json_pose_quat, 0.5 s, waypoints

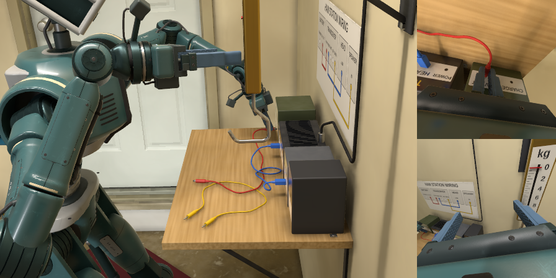R 417 -293 467, 93 37 -7, 37 -91 17, 110. L 519 383 56, 36 0 -93, 0 100 0, 9. Base. Camera 468 -1054 655, -10 91 -40, 99 8 -6
{"right": {"position": [0.417, -0.293, 0.467], "rotation": [0.072, -0.704, -0.197, -0.678], "gripper": 0.110}, "left": {"position": [0.519, 0.383, 0.056], "rotation": [0.185, -0.001, 0.983, 0.001], "gripper": 0.009}, "base": [0.000, 0.000, 0.000]}

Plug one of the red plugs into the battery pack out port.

{"left": {"position": [0.534, 0.383, 0.055], "rotation": [0.191, -0.002, 0.982, 0.002], "gripper": 0.000}}
